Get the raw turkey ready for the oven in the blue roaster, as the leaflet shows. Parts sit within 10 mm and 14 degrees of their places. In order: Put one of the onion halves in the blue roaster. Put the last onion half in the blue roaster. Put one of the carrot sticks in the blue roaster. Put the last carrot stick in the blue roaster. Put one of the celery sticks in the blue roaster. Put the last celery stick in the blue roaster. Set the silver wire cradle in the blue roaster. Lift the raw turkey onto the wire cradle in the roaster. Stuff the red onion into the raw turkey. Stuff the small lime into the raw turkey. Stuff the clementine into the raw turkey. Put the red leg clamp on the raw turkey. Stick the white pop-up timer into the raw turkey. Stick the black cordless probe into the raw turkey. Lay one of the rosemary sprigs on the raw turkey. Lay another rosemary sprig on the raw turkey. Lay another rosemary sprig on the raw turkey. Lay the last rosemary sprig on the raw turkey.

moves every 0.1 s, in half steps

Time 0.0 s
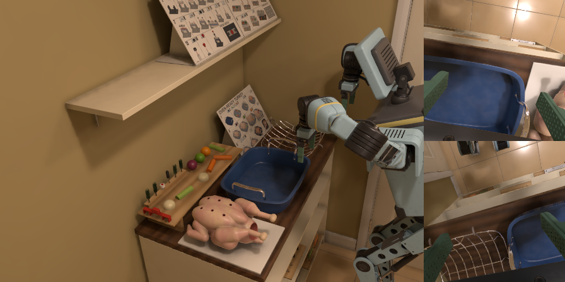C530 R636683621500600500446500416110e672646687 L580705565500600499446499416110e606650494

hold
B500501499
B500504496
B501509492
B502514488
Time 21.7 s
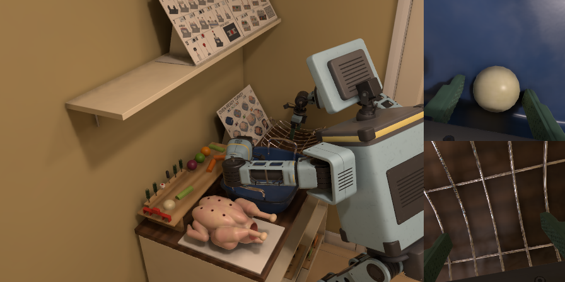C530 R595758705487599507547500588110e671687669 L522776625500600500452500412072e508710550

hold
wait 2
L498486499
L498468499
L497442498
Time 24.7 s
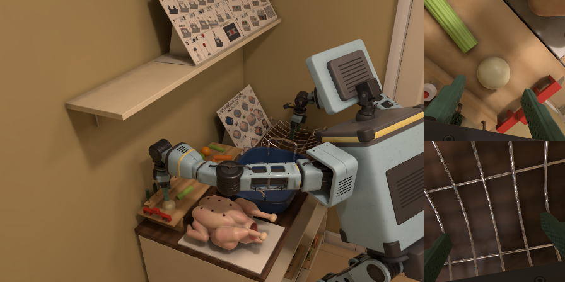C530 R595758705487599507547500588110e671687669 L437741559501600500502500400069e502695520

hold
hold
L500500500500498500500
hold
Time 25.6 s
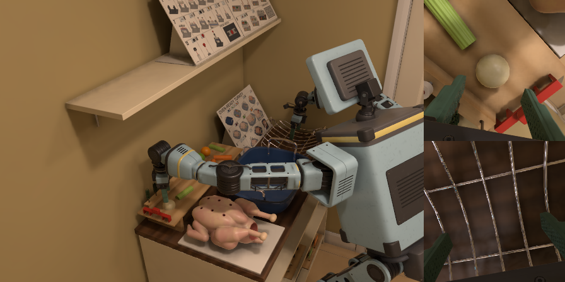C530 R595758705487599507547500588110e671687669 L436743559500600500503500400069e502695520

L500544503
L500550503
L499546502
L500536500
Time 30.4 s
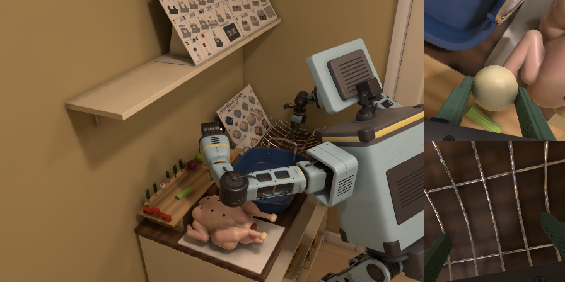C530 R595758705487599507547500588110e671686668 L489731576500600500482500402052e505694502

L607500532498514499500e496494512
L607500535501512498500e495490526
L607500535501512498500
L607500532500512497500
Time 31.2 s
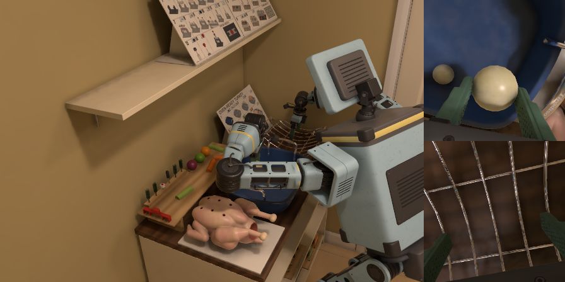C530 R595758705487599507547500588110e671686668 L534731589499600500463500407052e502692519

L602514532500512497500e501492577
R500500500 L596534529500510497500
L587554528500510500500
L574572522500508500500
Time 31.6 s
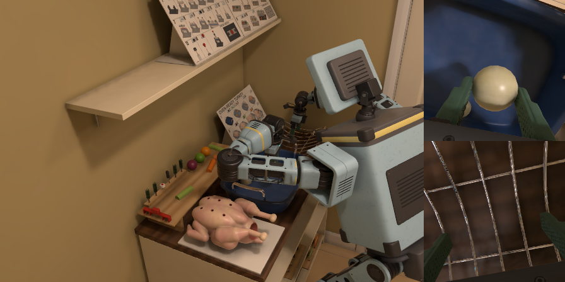C530 R595758705487599507547500588110e671686668 L554740596499600500457499410052e503692536

L565584518501506498500
L556590516501504498500
L552590515500504500500e515544549
L543584513500504500500e517538544
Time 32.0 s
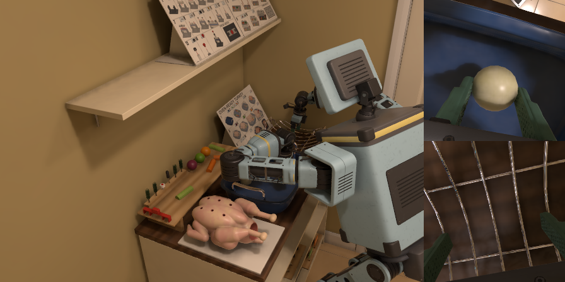C530 R595758705487599507547500588110e671686668 L566759599499600500454500411052e506702548

L533574510500504500500
L519566505
L510558503
L503548500
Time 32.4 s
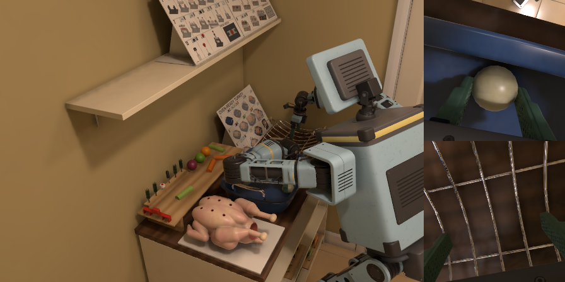C530 R595758705487599507547500588110e671686668 L570773600500600499453499412052e509709553

L500536500
L500520500
L500506500500500500520
hold
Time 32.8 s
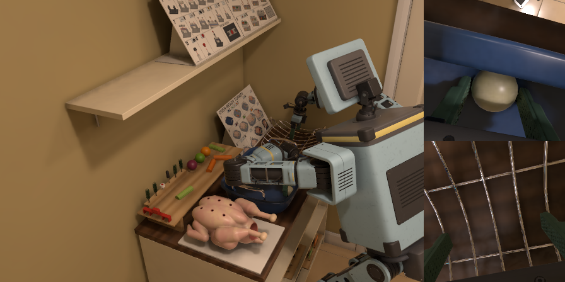C530 R595758705487599507547500588110e671686668 L570777600500600500452499412065e509712553

hold
hold
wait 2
L500486500
L499470502
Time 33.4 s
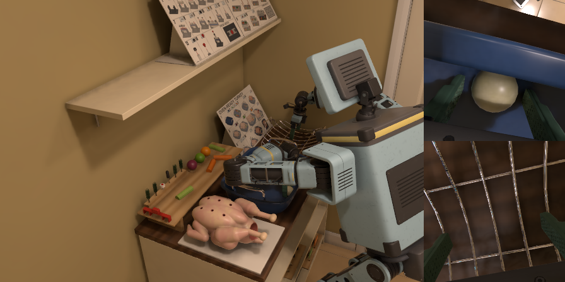C530 R595758705487599507547500588110e671686668 L570776600500600500452500412072e509712553

L493448502501498498500
L486436505500492500500
L466446511500480500500
L447464519500468500494
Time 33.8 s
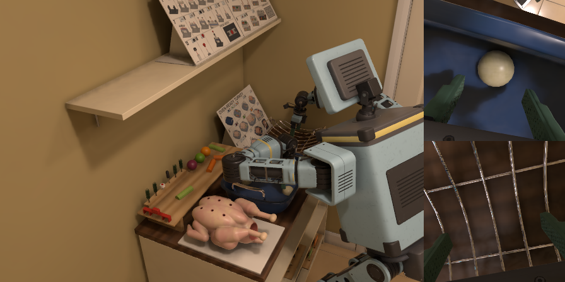C530 R595758705487599507547500588110e671686668 L566764601500600500459500409072e507706551

L437476522500464500500e488478470
L437482522500464500500
L437484522500464500500
L437484522500462500496
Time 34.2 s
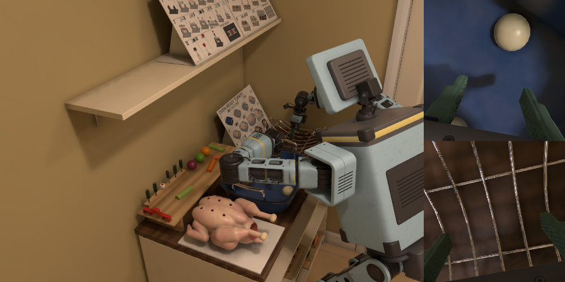C530 R595758705487599507547500588110e671686668 L553760606500600500485500401066e505702545

L436484521500462500500
L437484522500464500500
L437484522500464500500
L437484522499464502495
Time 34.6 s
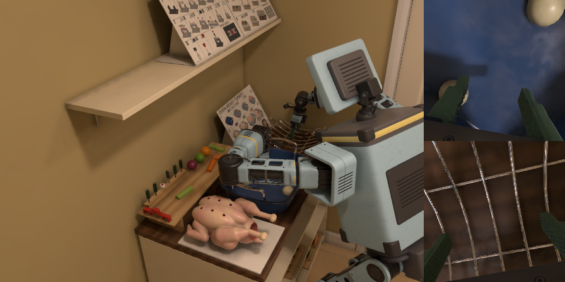C530 R595758705487599507547500588110e671686668 L539756611501600500513500401062e504701541

L437484522499464502500
L437484522500464500500
L438484520500464500500
L437484522500464500495
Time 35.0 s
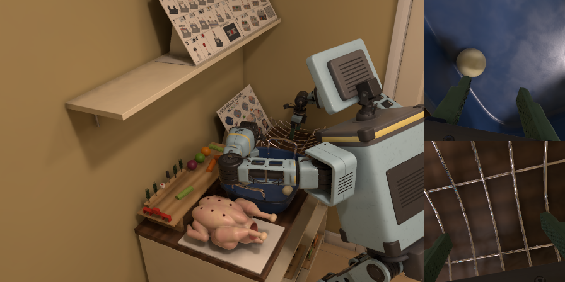C530 R595758705487599507547500588110e671686668 L526753615501600500539499408057e504700541

L437484522502464501500
L437484522502464501500e501486508
L437484522499464502500
L438484520499464502495
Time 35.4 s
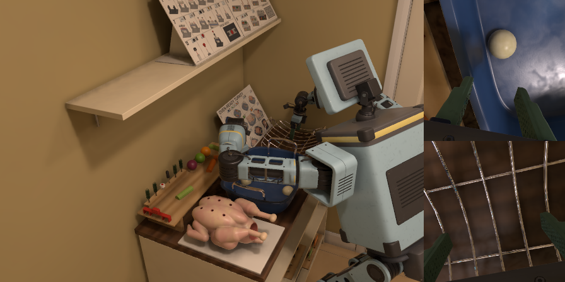C530 R595758705487599507547500588110e671686669 L514750619500600500560500420052e504698543

L438484520500462500500
L436486521500462500500
L437484522502464501500
L437484522502464501493
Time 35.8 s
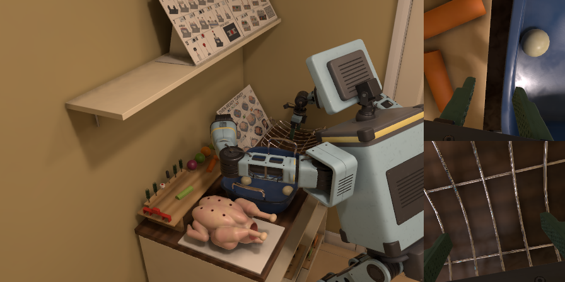C530 R595758705487599507547500588110e671686668 L499746625500600500581500442047e506696548

L437484522500464500500
L438486520499464502500
L444486520499468502500
L452488516502472501500
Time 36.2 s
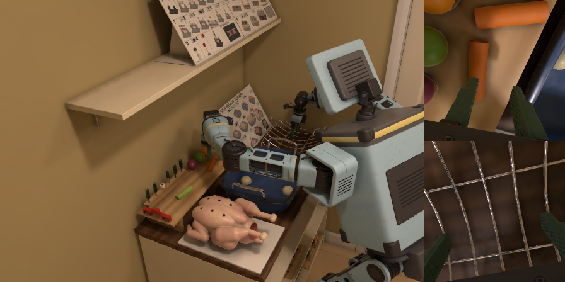C530 R595758705487599507547500588110e671686669 L486742629501600499594499465040e509694556

L465492513502480501500
L477494507499488502500
L489496504499494502500
hold
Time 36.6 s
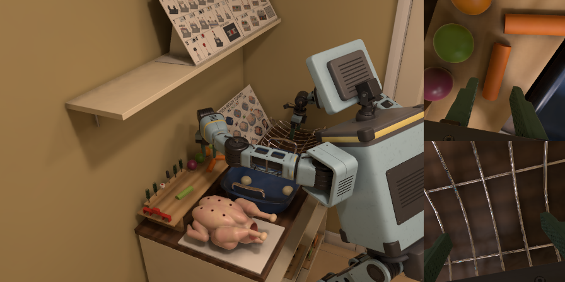C530 R595758705487599507547500588110e671686668 L480741631500600500597500475040e511693561

hold
hold
L500510497
L501522498
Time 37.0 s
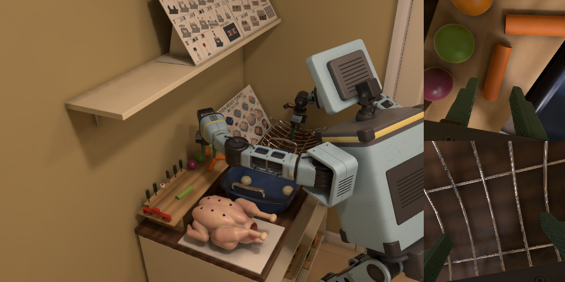C530 R595758705487599507547500588110e671686668 L480741631500600500597500476040e511694560

L502536497
L502546497
L502552497
L501548498
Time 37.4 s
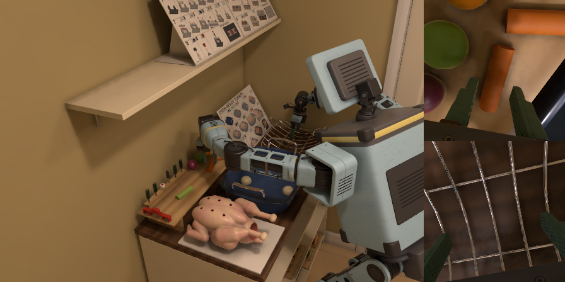C530 R595758705487599507547500588110e671686669 L481751630500600500597500476040e510698559

L501538498
L500526500
L500514500
hold
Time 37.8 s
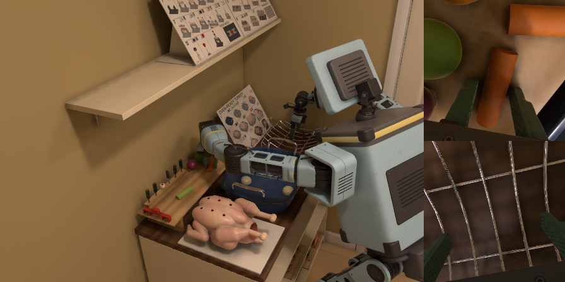C530 R595758705487599507547500588110e671686668 L481756630500600500597500475040e510701558

hold
L500504500500502500497
hold
hold
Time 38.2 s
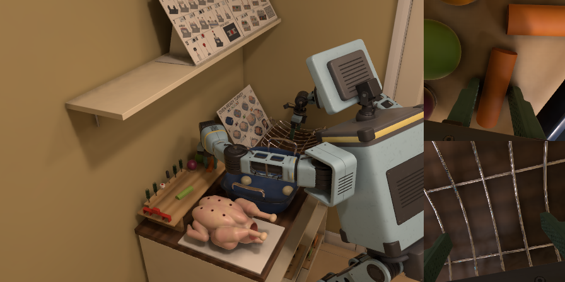C530 R595758705487599507547500588110e671686668 L481756630500600500597500475037e510701558

L500504500500500500497
hold
L499504502500500500497
hold
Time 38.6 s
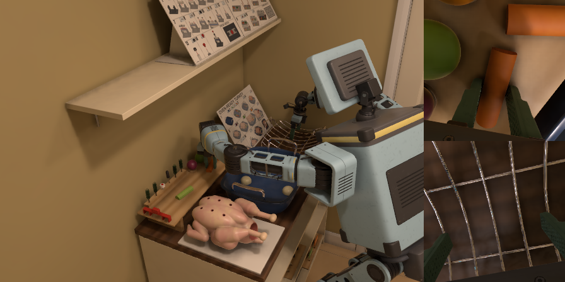C530 R595758705487599507547500588110e671686669 L481756630500600500597500475031e510701558

L499504502500500500497
hold
L500504500501500498497
hold
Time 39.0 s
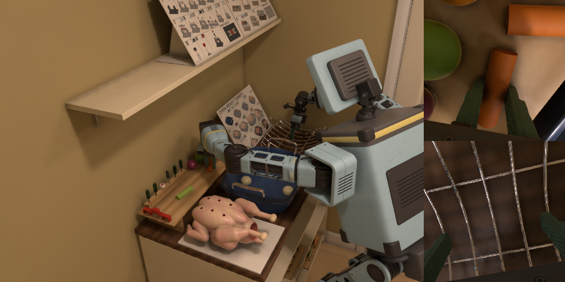C530 R595758705487599507547500588110e671686669 L481756630500600500597500475026e510701558

L500504500500500500497
hold
hold
L500502500
L500494500
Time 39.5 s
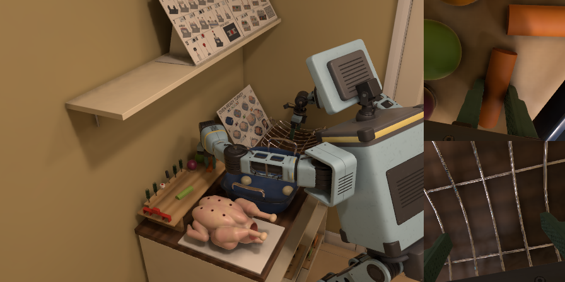C530 R595758705487599507547500588110e671686669 L481756630500600500597500475026e510701558

L500482500
L500466500
L500458500
L500462500
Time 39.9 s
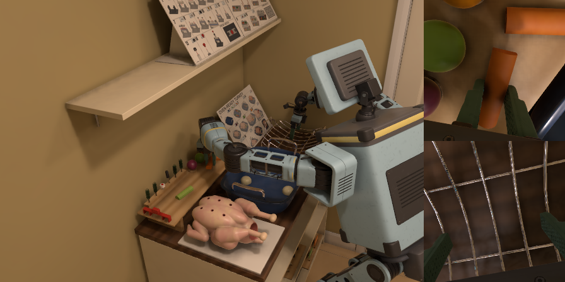C530 R595758705487599507547500588110e671686668 L481751630500600500597500475026e510698558

L500472500
L500486500
hold
hold
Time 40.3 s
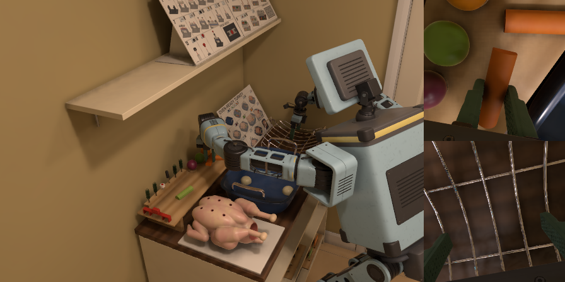C530 R595758705487599507547500588110e671686669 L481747630500600500597500475026e510696558

hold
L511494493500502500500
L522488484502504501500
L539484470502508504500
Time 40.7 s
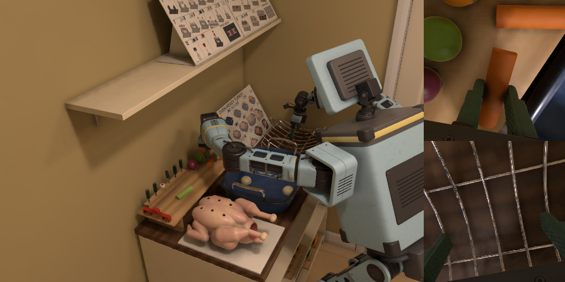C530 R595758705487599507547500588110e671686669 L484745628499600501596501473026e508696555

L556486457502514507500e476490430
L572492447502518507500
L582500440502518507500
L582520440502518507500
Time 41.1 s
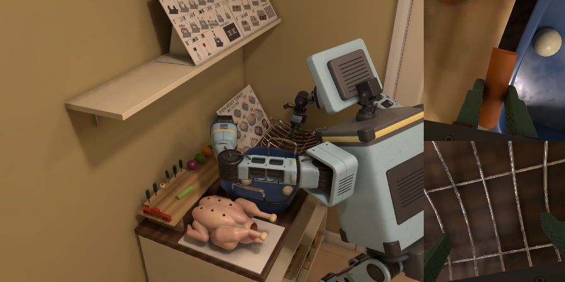C530 R595758705487599507547500588110e671686668 L497744618493600503592507463026e504695539

L576536445502516507500
L560566456502512504500
L542586469500508503500
L526588482500506500500
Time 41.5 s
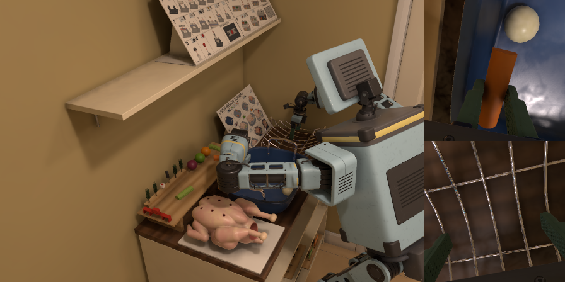C530 R595758705487599507547500588110e671686668 L511759608489599506588512454026e502700529

L516578489e501522496
L508570493500502500500
L504560495
L503548500
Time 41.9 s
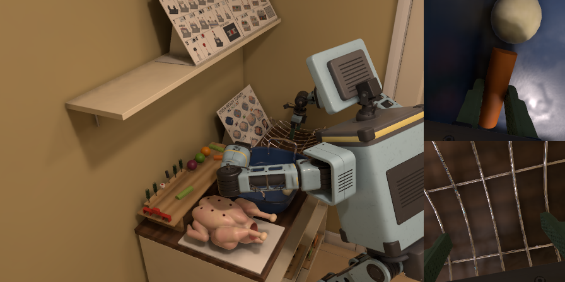C530 R595758705487599507547500588110e671686668 L512772607489599506587512452026e503705529

L502534501
L500518500
L498506499500500500516
hold
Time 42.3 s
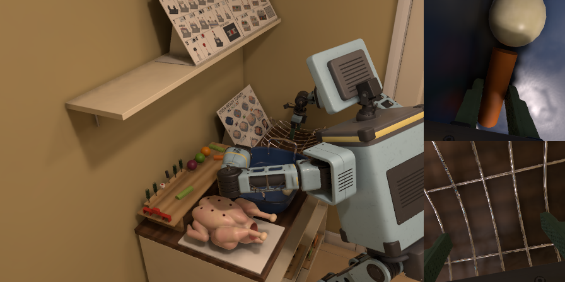C530 R595758705487599507547500588110e671686668 L512776607489599506587512453035e503707529

hold
hold
hold
hold
L501494498
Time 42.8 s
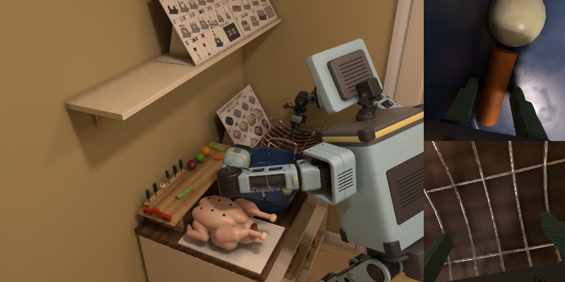C530 R595758705487599507547500588110e671686668 L513776607489599506587512452041e503707529

L500476500
L499448502
L498426503500502500500
L497410508500508500500
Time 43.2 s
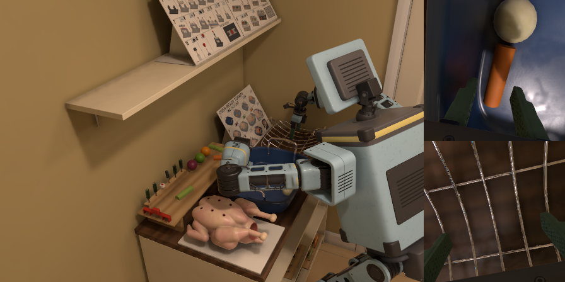C530 R595758705487599507547500588110e671686668 L512764607490599506587512451042e502704528

L495400516498512499500e499460512
L492398524498518499500e501458521
L488404531498522499500e504462531
L483428538497528498500
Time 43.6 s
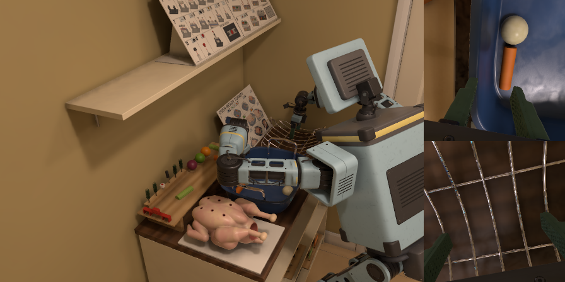C530 R595757705486599507547500588110e671685668 L510745612491599506580511441042e503695532

L481458544496534499500
L480482548496536499500
L480496548497536498500
L480504548498536499500
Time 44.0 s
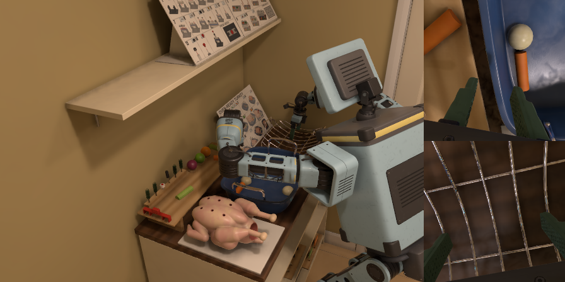C530 R595758705487599507547500588110e671686668 L506739623495600505560507420042e504693542

L479504547498538499500
L479504547497538500500
L480504548497536500500
L480504548498536499500
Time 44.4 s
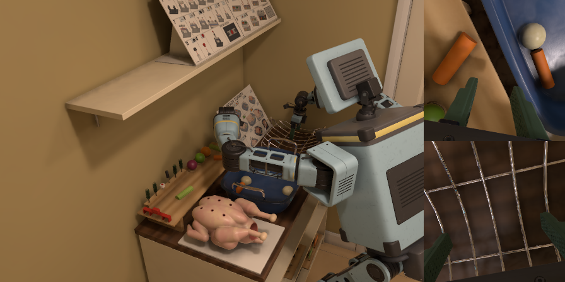C530 R595758705487599507547500588110e671686668 L502740632497600503539504408042e508693553

L479504547498536499500
L479504547497536500500
L480504545497536500500
L482502542498534499500
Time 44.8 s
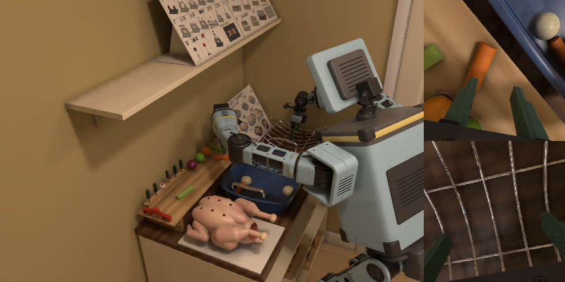C530 R595758705487599507547500588110e671686668 L497741643499600501510501401042e514693566

L485502536498528499500
L488502526497520500500
L492502517499514502500
L495500509
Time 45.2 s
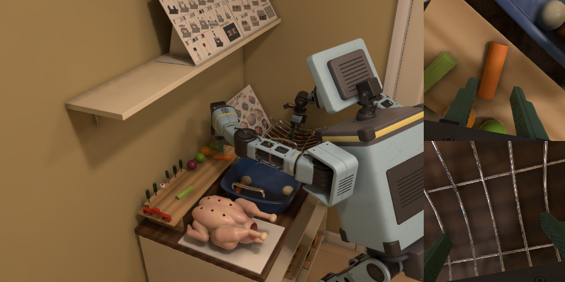C530 R595758705487599507547500588110e671686668 L495741648500600500496500400042e521693575

hold
hold
hold
L500510500
L500522500500502500500
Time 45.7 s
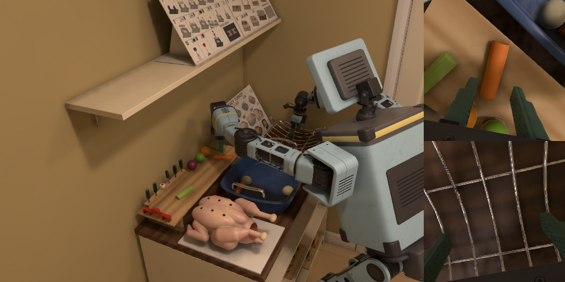C530 R595758705487599507547500588110e671686668 L495742648500600500496500400042e521693576

L500536500
L500546500
L500552500
L500550500
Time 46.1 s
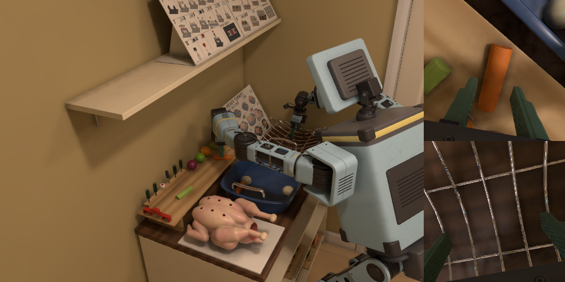C530 R595758705487599507547500588110e671686668 L495751648500600500495500400042e521697575

L500540500
L500526500
L500512500
hold
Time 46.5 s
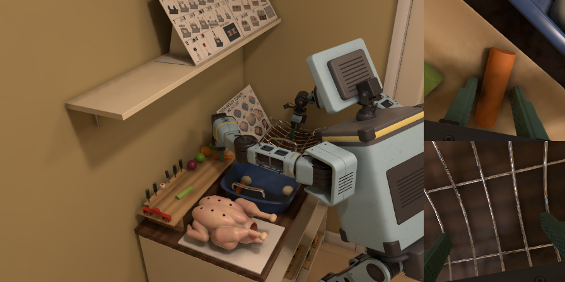C530 R595758705487599507547500588110e671686668 L495756648500600500495500400042e521700575

L500506500500502500500
L500506500500502500497
hold
hold
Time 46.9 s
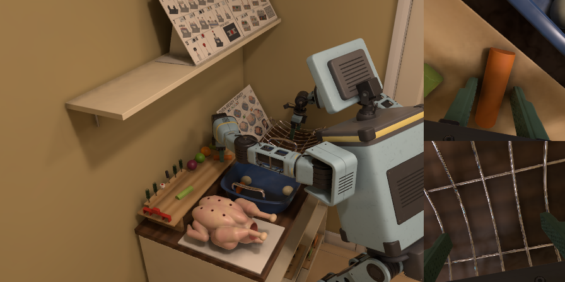C530 R595758705487599507547500588110e671686668 L495756648500600500494500400042e521700575

hold
hold
L500504503501500498497
hold
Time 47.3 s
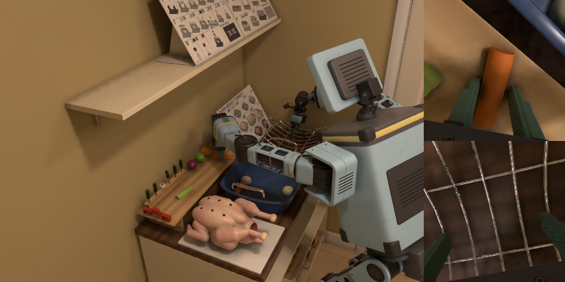C530 R595758705487599507547500588110e671686668 L495756648500600500494500400036e521700576

L500506503501500498497
hold
L499506502500500500497
hold
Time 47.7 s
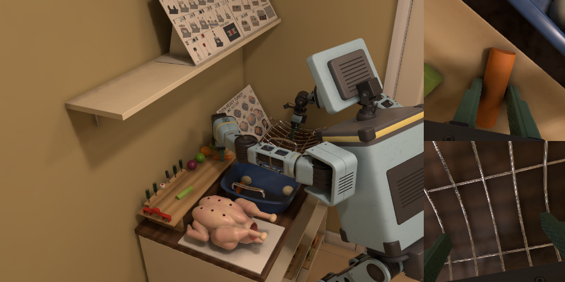C530 R595758705487599507547500588110e671686668 L495756648500600499494499400030e521700576

L500506503500500500497
hold
L500504503501500498497
hold
hold
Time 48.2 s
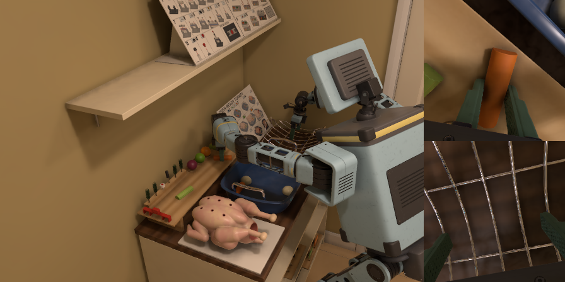C530 R595758705487599507547500588110e671686668 L495756648500600499495499400026e521700576

L502500501
L500490500
L500476500
L499460502
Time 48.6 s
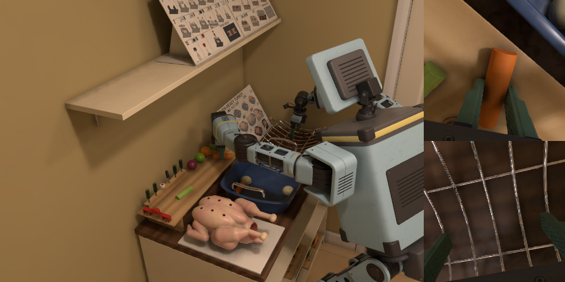C530 R595758705487599507547500588110e671686668 L495753648500600500494500400026e521699576

L500458500
L500466500
L500480500
hold
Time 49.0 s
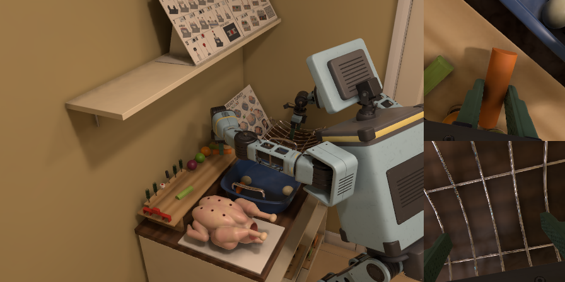C530 R595758705487599507547500588110e671686668 L495747648500600500494500400026e521696576

hold
hold
L512496497500496500500
L526492492500490500500
L544488483498484499500
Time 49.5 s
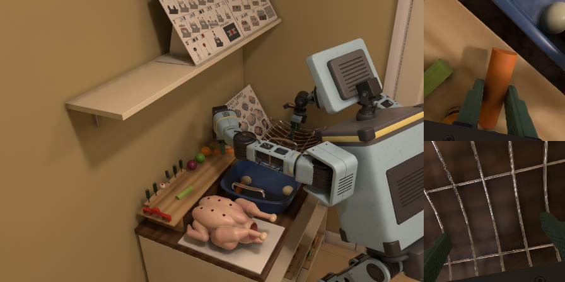C530 R595758705487599507547500588110e671686668 L498746648500600500498500400026e519696574

L560486478497478498500
L577488473497470498500
L586490471497466498500
L589494468495466496500e482494474
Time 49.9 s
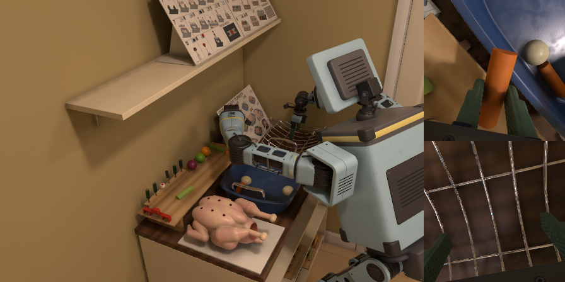C530 R595758705487599507547500588110e671686668 L513744642501600498518498402026e514695566

L590496469495464496500
L590500469495464496500
L590498469495464496500
L590500469494464495500
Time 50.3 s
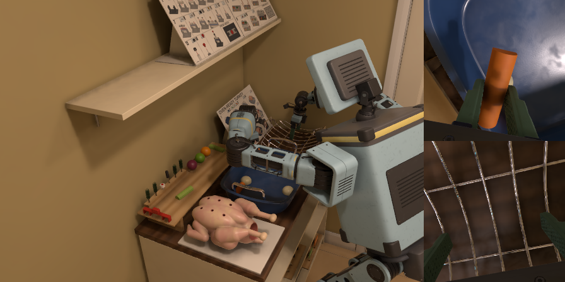C530 R595758705487599507547500588110e671686668 L532743636503600497543496410026e512695562

L590500469494464495500
L590500469495466496500
L590500469495466496500
L590506469495464496500
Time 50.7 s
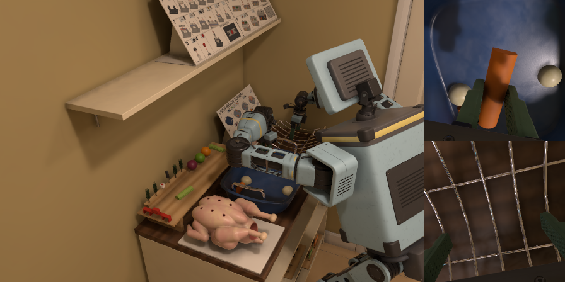C530 R595758705487599507547500588110e671686668 L551743629506600495565492424026e512696563

L590514469495464496500
L588532472495466496500
L582550473497470498500e512518520
L568568477497476498500
